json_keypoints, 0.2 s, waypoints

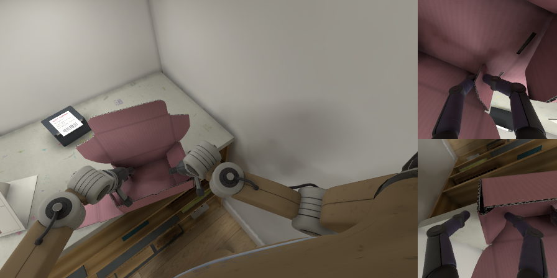R 422 -129 48, 47 4 -88, 17 98 13, 65, tips 0 -41 146, 0 40 147. L 495 67 29, 49 -17 -86, -22 93 -31, 0, tips 0 -1 140, 0 -12 148. Base. Head -27 52. Camera 80 -34 654, 55 -28 -79, -46 -89 0
{"right": {"points": [366.1, -132.9, 153.4, 415.3, -169.9, 42.0, 429.6, -87.1, 53.1], "thumb": [0.0, -41.1, 145.9], "index": [0.0, 40.2, 146.7]}, "left": {"points": [436.4, 87.0, 131.4, 492.6, 75.9, 25.5, 497.1, 57.4, 31.7], "thumb": [0.0, -1.2, 139.8], "index": [0.0, -11.7, 147.9]}, "base": [0.0, 0.0, 0.000], "head": [-0.474, 0.905]}

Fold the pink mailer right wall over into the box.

{"right": {"points": [366.6, -135.8, 150.9, 425.1, -172.2, 44.0, 428.9, -87.7, 50.9], "thumb": [0.0, -41.3, 145.9], "index": [0.0, 39.7, 146.7]}, "left": {"points": [434.8, 87.8, 119.7, 489.2, 78.1, 12.7, 493.8, 59.5, 18.5], "thumb": [0.0, -15.9, 131.8], "index": [0.0, 30.3, 118.7]}, "base": [-0.5, 0.1, 0.000]}
